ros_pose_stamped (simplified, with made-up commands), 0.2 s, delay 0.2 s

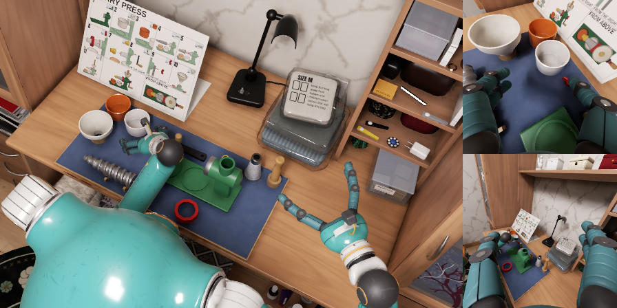R 311 -285 515, 66 75 -7, 74 -64 20, 126, tips 0 -75 146, 12 74 147, -12 74 147. L 479 258 83, 38 66 -65, 86 -50 0, 94, tips 0 56 145, 12 -55 146, -12 -55 146. Base. Camera -273 -296 1442, 51 18 -84, 44 -89 8
right_pose: {position: {x: 0.3113, y: -0.2853, z: 0.5151}, orientation: {x: -0.633, y: -0.366, z: -0.648, w: 0.215}}
right_gripper: {position: 0.1261}
right_thumb: {thumb_x: 0.0000, thumb_y: -0.0749, thumb_z: 0.1456}
right_index: {index_x: 0.0115, index_y: 0.0736, index_z: 0.1467}
right_middle: {middle_x: -0.0115, middle_y: 0.0736, middle_z: 0.1467}
left_pose: {position: {x: 0.4786, y: 0.2576, z: 0.0835}, orientation: {x: -0.787, y: -0.453, z: -0.363, w: 0.207}}
left_gripper: {position: 0.0940}
left_thumb: {thumb_x: 0.0000, thumb_y: 0.0560, thumb_z: 0.1454}
left_index: {index_x: 0.0115, index_y: -0.0551, index_z: 0.1463}
left_middle: {middle_x: -0.0115, middle_y: -0.0551, middle_z: 0.1463}
base: {forward: 0.0000, left: 0.0000, turn_left: 0.000}

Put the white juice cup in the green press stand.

right_pose: {position: {x: 0.3113, y: -0.2852, z: 0.5152}, orientation: {x: -0.632, y: -0.366, z: -0.648, w: 0.215}}
left_pose: {position: {x: 0.4955, y: 0.2646, z: 0.0820}, orientation: {x: -0.786, y: -0.452, z: -0.365, w: 0.210}}
left_gripper: {position: 0.0942}
left_thumb: {thumb_x: 0.0000, thumb_y: 0.0561, thumb_z: 0.1453}
left_index: {index_x: 0.0115, index_y: -0.0555, index_z: 0.1463}
left_middle: {middle_x: -0.0115, middle_y: -0.0555, middle_z: 0.1463}
base: {forward: -0.0001, left: -0.0002, turn_left: 0.000}
